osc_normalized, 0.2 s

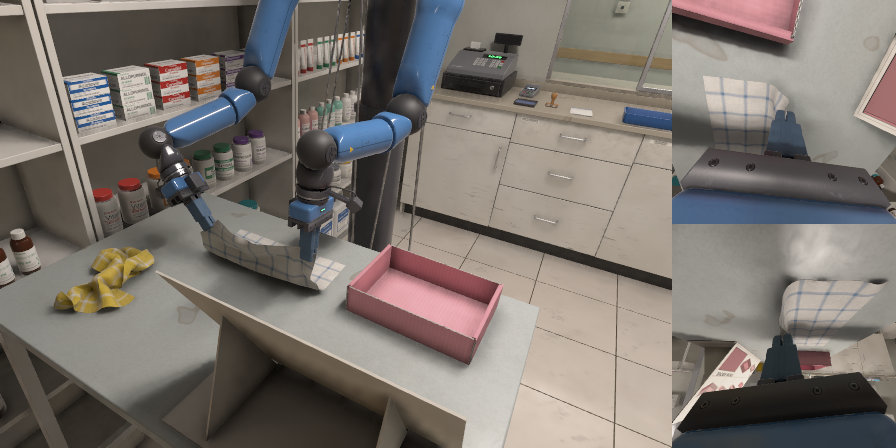R 540 -135 913, 4 67 -74, -98 -11 -15, 2. L 536 144 929, 11 0 -99, 99 0 11, 2. Base. Camera 1174 551 1439, -76 -41 -50, -50 87 4

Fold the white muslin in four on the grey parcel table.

[-0.074, 0.002, -0.003, -0.011, -0.119, 0.087, 1.00, -0.084, 0.003, -0.003, -0.001, -0.097, 0.000, 1.00, 0.000, 0.000, 0.000]
